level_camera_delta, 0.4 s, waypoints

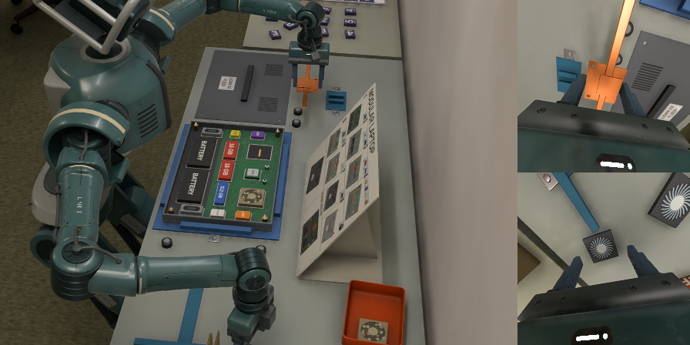R 5 1173 887, 0 100 0, 42 0 91, 81. L 160 1140 1767, 2 100 -1, -99 2 11, 61. Base. Camera 1220, 1 64 77, 100 -2 0

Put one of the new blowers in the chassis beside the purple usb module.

R499513498500488500501 L501500500500500500490 B500500500
